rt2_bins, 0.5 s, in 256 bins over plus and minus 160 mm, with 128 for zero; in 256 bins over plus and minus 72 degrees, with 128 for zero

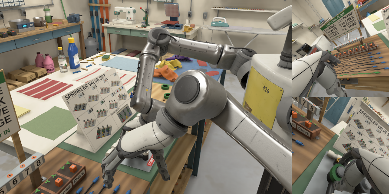R 587 -104 904, 0 1 -100, 83 -55 -1, 50, tips 13 18 134, 27 84 136, 7 84 135, -11 44 63. L 560 335 1178, 0 0 -100, -100 0 0, 104, tips 9 10 133, 25 -112 135, 7 -113 135, -11 -113 131. Base. Camera 560 716 1567, -4 -89 -46, -100 4 1

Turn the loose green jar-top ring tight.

0 128 128 128 128 128 23 170 128 128 128 128 128 128 128 128 128 128 130 127 128 128 128 128 128 128 0 128 128 128 128 128 128 128 128 128 128 128 128 128 128 128
